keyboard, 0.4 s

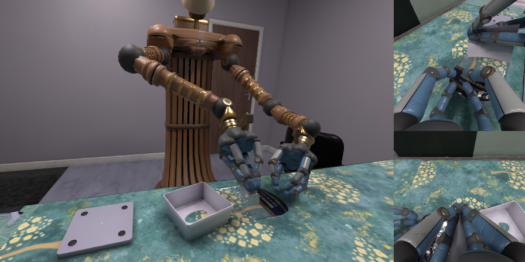R 164 256 454, 23 63 -74, -81 55 21, 0, tips 0 -9 182, 10 -1 184, 3 11 184, -10 -1 184. L 287 303 519, -56 56 -61, -79 -59 18, 30, tips 0 24 179, 24 0 179, -2 -25 179, -26 -1 180. Camera 365, 1 24 97, 100 -4 0

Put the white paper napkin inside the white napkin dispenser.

R> a25 r46 s13 i1 q1 L> d20 r46 w59 z37 thumb 0 21 0 index 21 0 0 middle 1 -20 0 ring -20 0 -1
